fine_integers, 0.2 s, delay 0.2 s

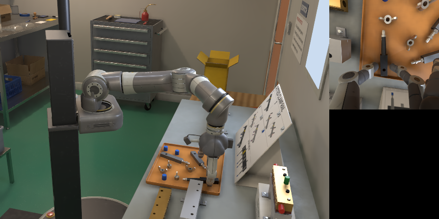R 375 -557 30, 0 -1 -100, 38 92 -1, 29, tips 0 -27 176, 30 125 157, 0 25 178, -30 124 157. Base. Camera -148 -1534 730, 30 87 -38, 95 -31 5
37456,-55691,3011,-6091,-30812,85,2928,0,-2749,17601,3034,12462,15696,0,2509,17820,-3034,12428,15695,0,0,0

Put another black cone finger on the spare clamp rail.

35444,-55090,2626,-5142,-31017,57,2949,0,-2801,17596,3034,12459,15721,0,2522,17814,-3034,12417,15717,9,0,-1
